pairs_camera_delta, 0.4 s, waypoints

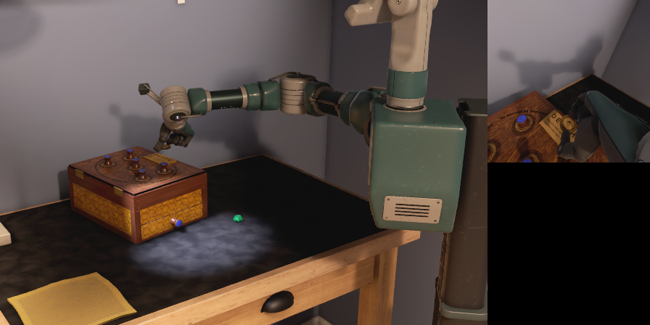R -222 -40 1843, -42 76 49, 42 -32 85, 19, tips 17 23 107, 17 69 108, 6 44 69, -10 41 61, -21 40 55. Camera 759, 0 -94 -34

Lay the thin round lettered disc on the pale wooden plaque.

position x=-11 y=+15 z=+5 rotation rx=+0.2 ry=-0.1 rz=+0.1 grip=-4 thumb thumb_x=+0 thumb_y=+2 thumb_z=-1 index index_x=+0 index_y=-3 index_z=-1 middle middle_x=+0 middle_y=+0 middle_z=+0 ring ring_x=+0 ring_y=+0 ring_z=+0 little little_x=+0 little_y=+0 little_z=+0
